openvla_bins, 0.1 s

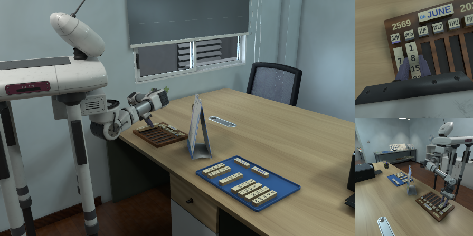R -173 45 2121, 40 73 55, 58 26 -77, 25. Base. Camera 1558, -3 -94 -34

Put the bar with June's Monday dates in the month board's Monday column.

128 131 129 128 128 128 44 128 128 128
